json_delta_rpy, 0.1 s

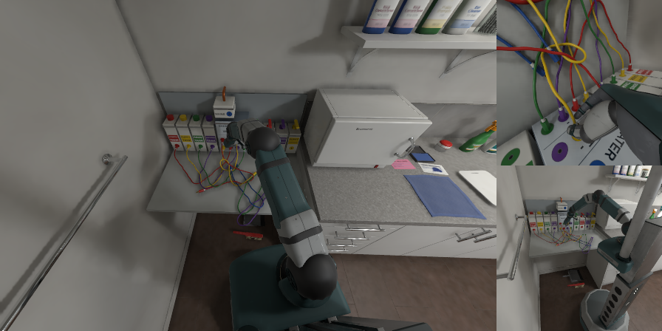R 794 104 964, 55 -51 -66, 17 84 -51, 7, tips 15 31 124, 16 62 126, 7 44 72. Base. Head -10 49. Camera 17 160 1661, 64 -11 -76, -17 -99 0

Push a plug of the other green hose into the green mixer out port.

{"arm": {"position": {"x": -1.7, "y": 1.2, "z": -0.2}, "grip": 0.12}, "base": {"forward": -0.3, "left": 0.0, "turn_left": 0.1}}
